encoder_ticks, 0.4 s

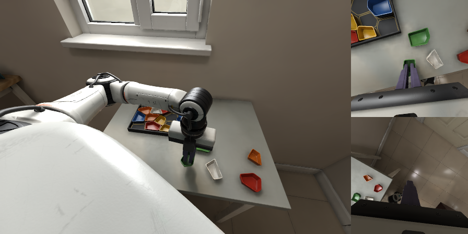R joints 130 60 -114 102 -69 98 75, 430 -330 262, 1 0 -100, -59 -81 0, 0. L joints 63 46 -72 128 -106 100 -78, 339 165 59, 0 0 -100, 41 -91 0, 8. Torso joints 327. Base. Head 40 46. Camera 132 52 517, 53 45 -72, 64 -77 0
3524,2732,756,3203,1258,3157,2898,0,2762,2569,1234,3504,842,3185,1161,8,327,0,0,2048,2504,2572

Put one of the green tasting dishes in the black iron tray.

3524,2733,756,3203,1258,3157,2898,0,2747,2670,1299,3431,869,3169,1377,10,327,0,0,2048,2502,2572
